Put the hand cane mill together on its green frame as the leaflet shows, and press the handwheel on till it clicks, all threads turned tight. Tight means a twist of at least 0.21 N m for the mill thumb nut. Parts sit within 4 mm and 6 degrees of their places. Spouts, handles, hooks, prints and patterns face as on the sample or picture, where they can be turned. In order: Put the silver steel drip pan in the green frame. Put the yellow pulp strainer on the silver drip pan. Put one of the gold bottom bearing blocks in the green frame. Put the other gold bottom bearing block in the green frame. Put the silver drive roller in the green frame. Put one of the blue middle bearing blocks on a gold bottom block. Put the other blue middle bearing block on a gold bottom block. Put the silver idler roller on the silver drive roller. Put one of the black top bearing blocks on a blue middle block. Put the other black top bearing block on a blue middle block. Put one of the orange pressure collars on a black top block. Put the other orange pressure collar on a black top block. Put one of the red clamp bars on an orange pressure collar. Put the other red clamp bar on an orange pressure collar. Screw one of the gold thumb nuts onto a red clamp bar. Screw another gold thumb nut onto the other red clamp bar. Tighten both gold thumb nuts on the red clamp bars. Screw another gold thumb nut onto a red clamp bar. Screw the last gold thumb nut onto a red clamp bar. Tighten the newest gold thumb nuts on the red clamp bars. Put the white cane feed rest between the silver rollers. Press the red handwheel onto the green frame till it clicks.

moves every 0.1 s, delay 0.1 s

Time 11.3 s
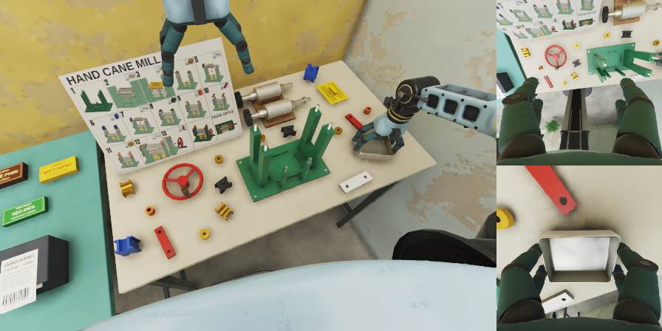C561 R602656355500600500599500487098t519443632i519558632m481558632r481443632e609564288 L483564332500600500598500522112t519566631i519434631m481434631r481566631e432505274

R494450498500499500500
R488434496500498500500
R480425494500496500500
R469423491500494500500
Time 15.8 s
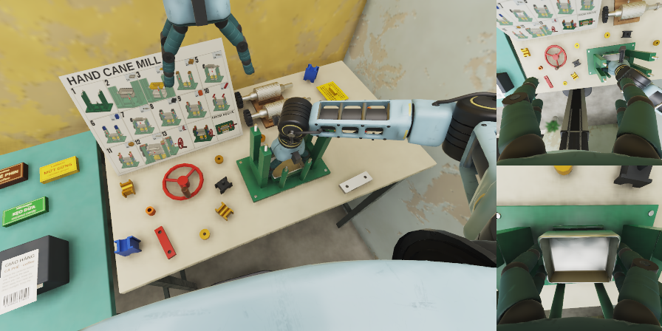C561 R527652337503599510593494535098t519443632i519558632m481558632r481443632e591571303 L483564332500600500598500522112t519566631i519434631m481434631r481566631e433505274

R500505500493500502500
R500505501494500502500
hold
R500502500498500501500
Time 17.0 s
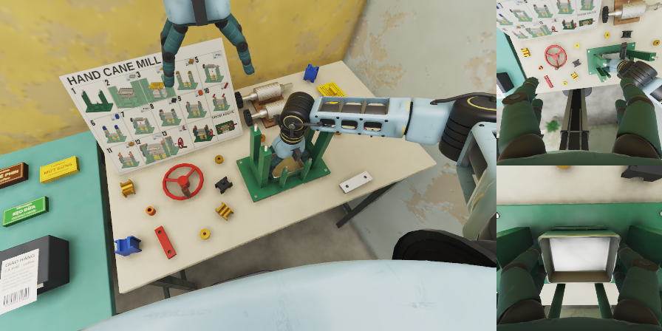C561 R527654338500600501594500535100t519442631i519559632m481559632r481442632e590572303 L483564332500600500598500522112t519566631i519434631m481434631r481566631e433505274

R500495499
R500488499
R499473499t500499500
R499456499t500498500r500499500
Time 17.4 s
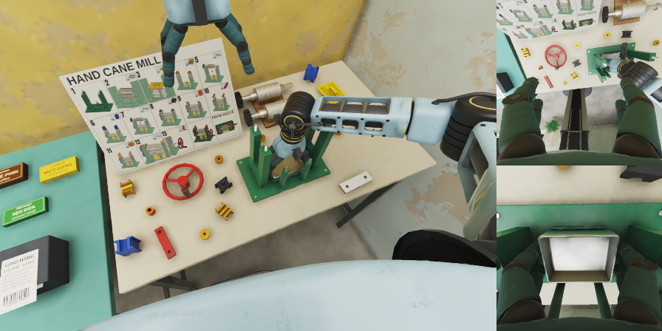C561 R527653338499600501594500535108t519438631i519563632m481563631r481438632e591572303 L483564332500600500598500522112t519566631i519434631m481434631r481566631e433505274

R499440499i500501500e508475503
R499430499m500501500r500498500
R500424499500500499500
R500421499
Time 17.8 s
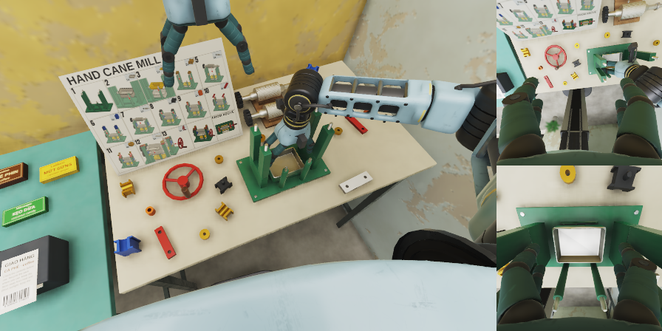C561 R527636338499600502594500535111t519436631i519564632m481563631r481437632e594565303 L483564332500600500598500522112t519566631i519434631m481434631r481566631e433505274

R500422499
R499425499
R499436499
R499452499
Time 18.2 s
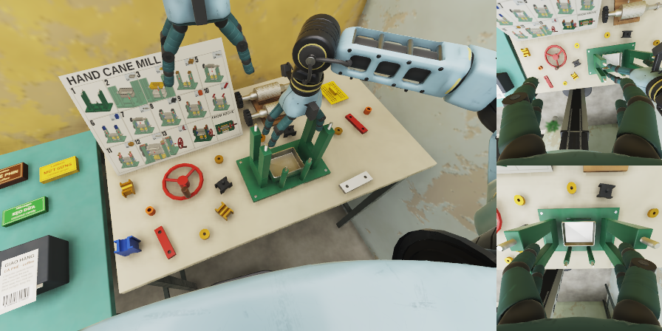C561 R527611338499600502594500535111t519436631i519564631m481564631r481436632e596556303 L483564332500600500598500522112t519566631i519434631m481434631r481566631e433505274

R499469499
hold
hold
hold
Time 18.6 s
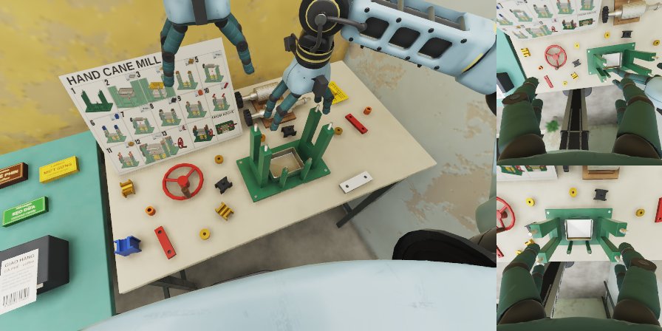C561 R527598338500600502594500535111t519436631i519564631m481564631r481436632e596552304 L483564332500600500598500522112t519566631i519434631m481434631r481566631e433505274

hold
hold
B505495498
B514487495
R501500501 B523477491
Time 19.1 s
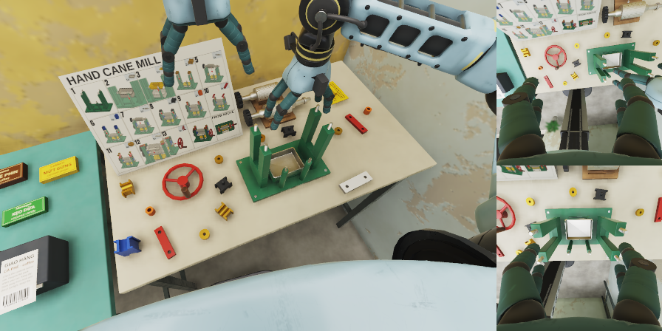C561 R527597339500600502594499535111t519436631i519564631m481564631r481436632e596552305 L483564332500600500598500522112t519566631i519434631m481434631r481566631e433505275

B531469488
B538463485
B543458483
B545456482
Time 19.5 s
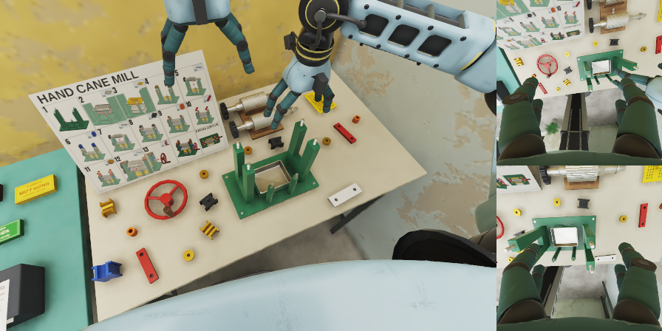C561 R528597339500600501594499535111t519436631i519564631m481564631r481436632e598552307 L483564333500600500598500522112t519566631i519434631m481434631r481566631e436506279

B545456483
B542458483
B538462485
B532469487
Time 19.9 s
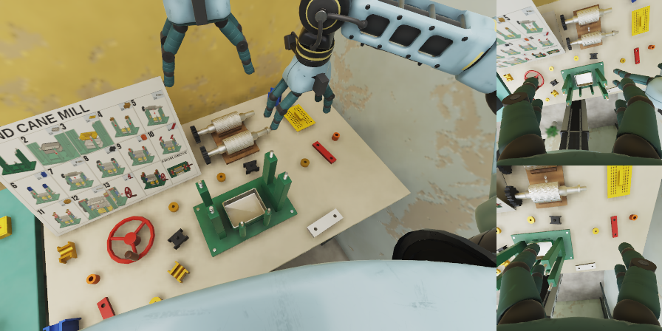C561 R527598338500600501594500535111t519436631i519564631m481564631r481436632e595552303 L483564332500600500598500522112t519566631i519434631m481434631r481566631e432505274

B524477491
B515485494
hold
hold
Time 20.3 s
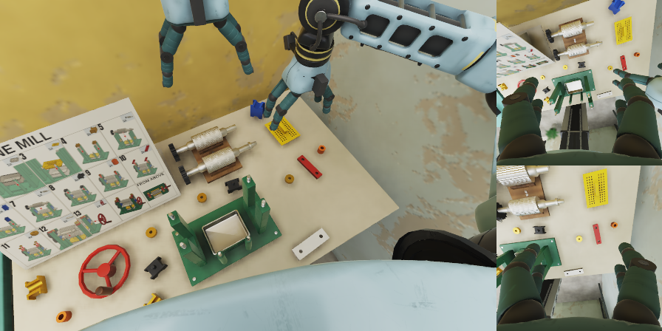C561 R527598337500600501594500535111t519436631i519564631m481564631r481436632e594552302 L483564331500600500598500522112t519566631i519434631m481434631r481566631e431504272

hold
hold
hold
hold
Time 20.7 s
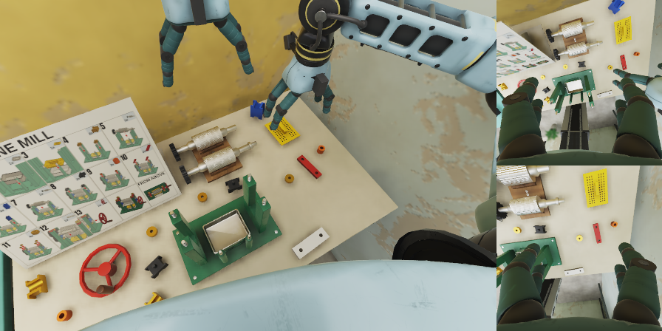C561 R527597339500600502594499535111t519436631i519564631m481564631r481436632e596552305 L483564332500600500598500522112t519566631i519434631m481434631r481566631e433505275

hold
hold
hold
hold
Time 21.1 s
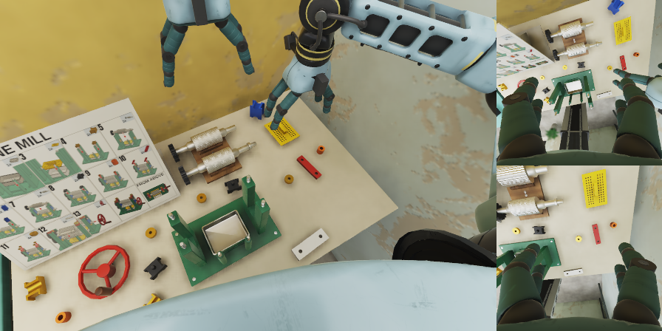C561 R527598338500600501594500535111t519436631i519564631m481564631r481436632e595552304 L483564332500600500598500522112t519566631i519434631m481434631r481566631e432505274

hold
hold
R499504502500504500500t500507500i500494500m500493500r500506500 L494503495t500493500i500507500m500507500r500493500
R499509506500510500500t500512500i500489500m500489500r500511500 L487507489500499500500t500488500i500512500m500512500r500488500
